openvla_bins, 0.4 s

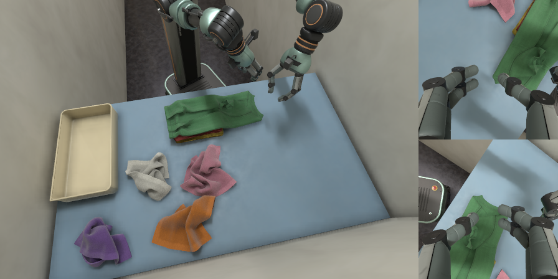R 144 -242 710, 44 19 88, 68 57 -46, 28, tips 0 -23 146, 12 22 147, -12 23 147. L 232 -159 673, -27 68 68, -69 -63 36, 29, tips 0 23 145, 12 -22 147, -12 -22 147. Base. Camera 760, 0 -40 -92

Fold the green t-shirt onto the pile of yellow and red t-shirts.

128 128 128 128 128 128 58 128 128 128 128 128 128 128 128 128 128 128 128 128 128 128 57 128 128 128 128 128 128 128 128 128 132 135 165
